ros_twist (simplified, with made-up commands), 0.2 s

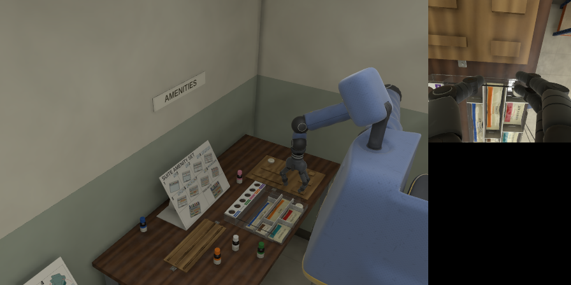R 477 -564 80, 0 1 -100, -100 0 0, 63, tips 0 -43 176, 15 42 178, -15 42 178. Base. Camera -95 1083 1365, 47 -72 -52, -84 -55 0

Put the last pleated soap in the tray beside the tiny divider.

twist: {linear: {x: 0.165, y: -0.157, z: -0.002}, angular: {x: 0.00, y: 0.00, z: 0.00}}
gripper: {position: 0.064}
thumb: {thumb_x: 0.000, thumb_y: 0.000, thumb_z: 0.000}
index: {index_x: 0.000, index_y: 0.000, index_z: 0.000}
middle: {middle_x: 0.000, middle_y: 0.000, middle_z: 0.000}
cmd_vel: {linear: {x: 0.000, y: 0.000}, angular: {z: 0.00}}
